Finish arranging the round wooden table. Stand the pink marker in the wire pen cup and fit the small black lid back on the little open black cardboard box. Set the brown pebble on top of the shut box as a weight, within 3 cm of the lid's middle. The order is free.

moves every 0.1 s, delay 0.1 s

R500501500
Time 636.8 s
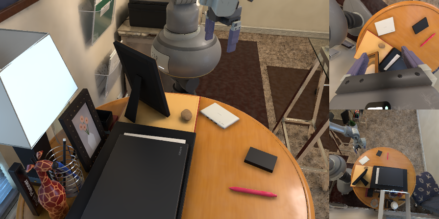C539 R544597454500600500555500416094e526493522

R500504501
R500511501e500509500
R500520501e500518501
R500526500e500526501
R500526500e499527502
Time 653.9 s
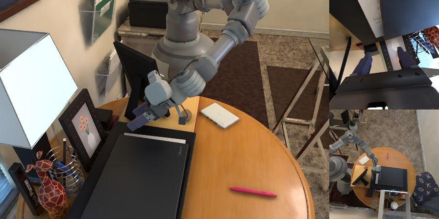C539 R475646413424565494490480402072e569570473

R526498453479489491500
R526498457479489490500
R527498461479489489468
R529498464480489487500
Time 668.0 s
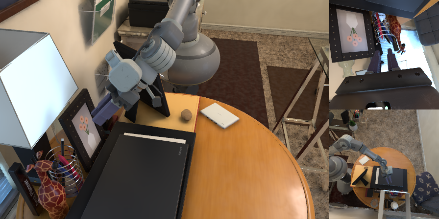C539 R458616388428564473529491405021e530540472

R552514547500501505500
R551519548501501503540
R550521548501500501540
R550522549502500500540
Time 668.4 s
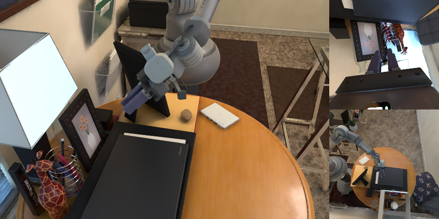C539 R475621403426561472529492405027e549536480

R550523549502500499540
R550523549502500498531
R550524548
R549524548501501498500
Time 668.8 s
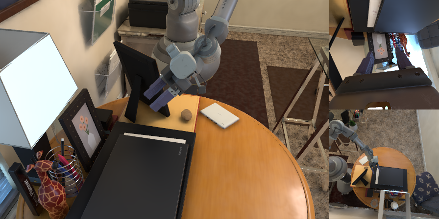C539 R491628418427562472530493405061e564535490

R550524548502501498500
R549524549503502498500e526498529
R549526549504503499500e522499526
R548529548504504499500
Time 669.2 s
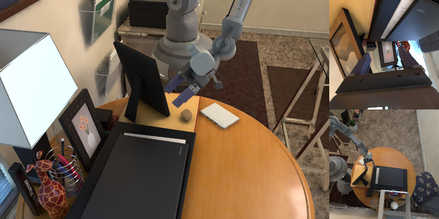C539 R507635434428564474529494404080e575535500

R543536544505505500500
R535542540505505500500
R523547530504504500500
R511548520503503500500
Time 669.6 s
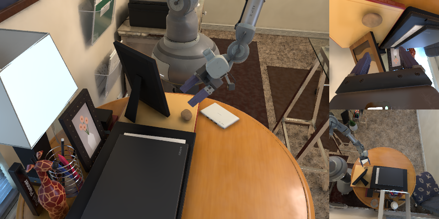C539 R520648447427565481524498403080e583541503

R502542510
R497534504
R496522501
hold
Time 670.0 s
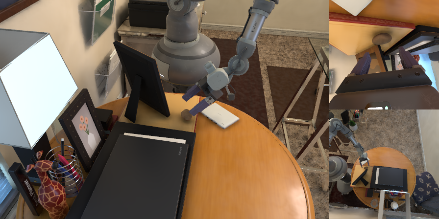C539 R520660449426565483522500403080e587551500

R499504501
hold
hold
R498512500
R496523499501499499500
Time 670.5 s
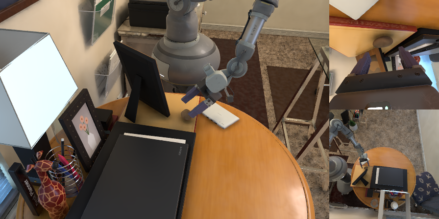C539 R520660450426565483523500403080e587552499

R494528499
R494524499
R496515500
hold
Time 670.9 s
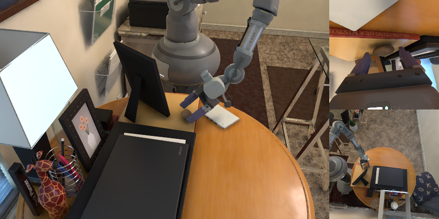C539 R518668449427566483523501403080e588560496

hold
R500501500499500500460
hold
hold
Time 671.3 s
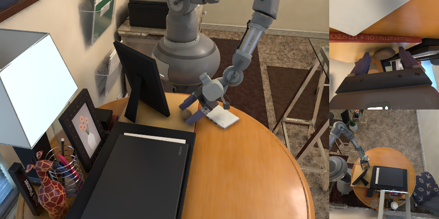C539 R518669449427566483523500403080e589560496

hold
hold
hold
hold
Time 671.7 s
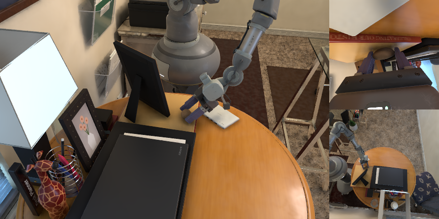C539 R518669449427566482523500403057e589560496

hold
hold
R499501500
R499502500
hold
R499502500
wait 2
R498486497
R496469494501499500500
R493450486501497500500e477451505
R489441480501495499500
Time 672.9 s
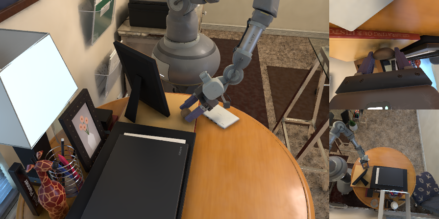C539 R517664448427566482524500403057e586553497

R485438471501493499500
R481439467502492500500
R478442463502490500500
R475444461502489500500
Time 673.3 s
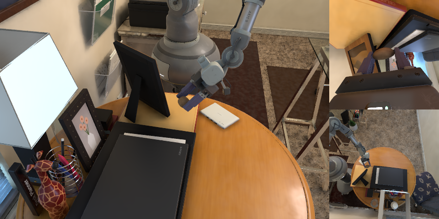C539 R513643438430567478532502405057e574536498

R472446460501488499500
R468447460501487499500
R464449462501486499500
R460451464501485499500
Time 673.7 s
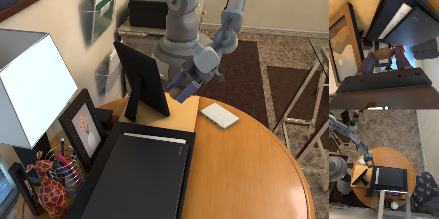C539 R503625425434569470544504411057e559524499

R455453469501483498500
R450456475501482498500
R444461484500481497500
R440466493500481497500
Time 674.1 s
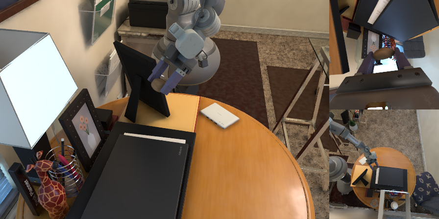C539 R488610415442571460561505421057e542515501

R438473502500481496500
R438479510500482496500
R442485515500484496500
R449489519499486496500
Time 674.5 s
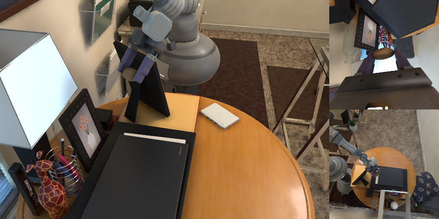C539 R468601415455574450576502435057e520508508

R457493520499488496500
R463496520500489496500
R466499521500490497500e451498529
R467502521500491497500e452501529
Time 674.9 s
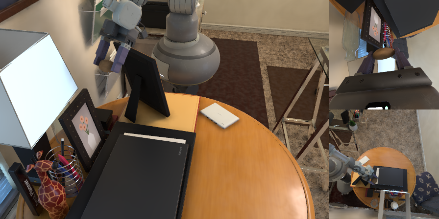C539 R453599422465575444584499446057e502506518

R466505524500490496500e449505532
R464508526500489496500e442509537
R462513530499485496500e431517546
R462519533498481497500
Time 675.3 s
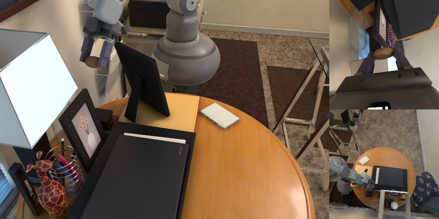C539 R442601429474577441590496456057e484508528

R470526529496478498500
R480533522494476500500
R494544512492477502500
R505555503492478504500
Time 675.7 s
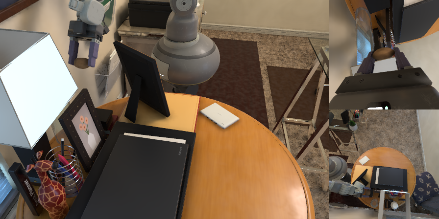C539 R433609438491575434598494480057e459522545

R512563498492482504500
R514568495493486504500
R513569496495490503500
R510567497496493502500
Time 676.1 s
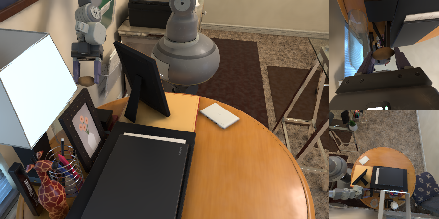C539 R435629437502568427600498500057e443541547

R507560498498496501500
R505552500499498501500
R504540500
R503530501
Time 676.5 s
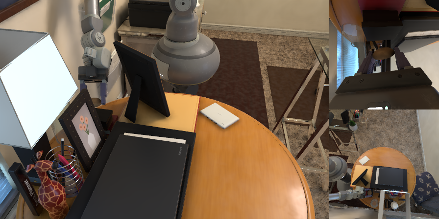C539 R437649436504566425600500506057e436555543

R501517501
R501509501
hold
hold
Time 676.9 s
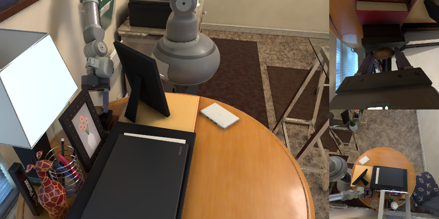C539 R438655437504566425600500506057e435557541

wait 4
R501500501
hold
hold
hold
R501501500500500500516
hold
hold
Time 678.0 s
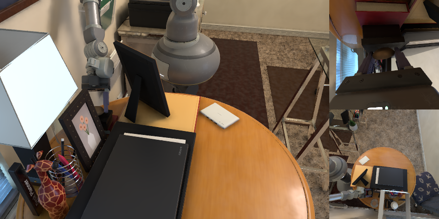C539 R438655437504566425600500506057e435557541

hold
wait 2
R500499501
R497489504
R492477508
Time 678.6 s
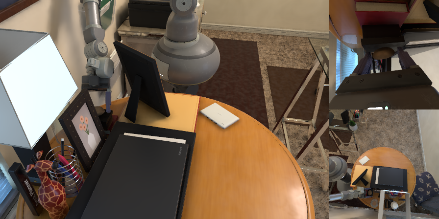C539 R438654437504566425600500506073e435557542

R487462512
R485453515
R484451515
R486456514
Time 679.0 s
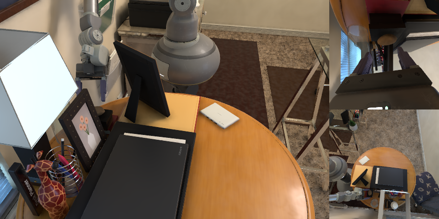C539 R433640441504566425600500505073e438549551

R490470510
R495484505
hold
hold
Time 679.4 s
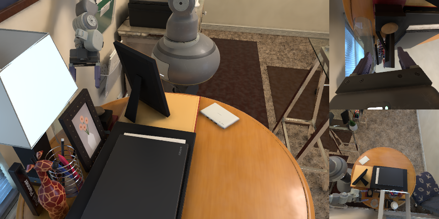C539 R430632444504566425600500505073e440547557

hold
hold
hold
hold
